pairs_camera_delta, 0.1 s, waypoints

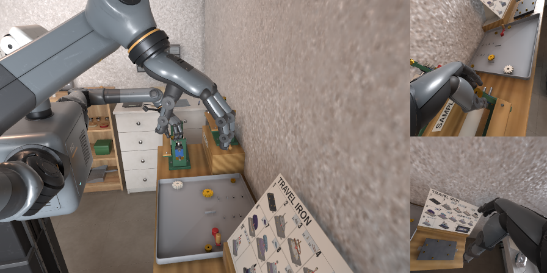R -21 -10 443, -1 90 44, 98 10 -18, 96, tips 17 -13 122, 29 106 123, 6 107 125, -18 107 121. L -171 2 1312, -3 90 43, -85 -25 47, 34, tips 17 -23 123, 26 -70 124, 6 -77 126, -13 -40 66. Base. Camera 775, 1 -90 -44

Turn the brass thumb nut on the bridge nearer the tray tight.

R: position x=+0 y=+3 z=-4 rotation rx=-0.1 ry=+0.0 rz=+0.0 thumb thumb_x=+0 thumb_y=+0 thumb_z=+0 ring ring_x=+0 ring_y=+0 ring_z=+0 | L: position x=+2 y=-2 z=+5 rotation rx=+0.7 ry=-21.0 rz=-10.8 grip=-4 thumb thumb_x=+0 thumb_y=-2 thumb_z=+0 index index_x=+0 index_y=+1 index_z=+0 middle middle_x=+0 middle_y=+3 middle_z=-2 ring ring_x=+0 ring_y=+0 ring_z=+0 | base forward=+0 left=+0 turn_left=-0.1
